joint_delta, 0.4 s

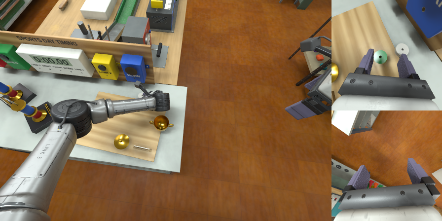R joints 95 67 -77 118 -81 100 3, 441 -329 1295, 6 6 -100, 75 -66 1, 94. L joints 62 18 -96 77 29 -103 -64, 575 173 952, 34 68 -65, 79 -58 -19, 60. Torso joints 499. Base. Camera 220 6 1625, 42 4 -91, 10 -99 0

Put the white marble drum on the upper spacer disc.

R499499500501500499501500 L481388497296490570465500 B500500500
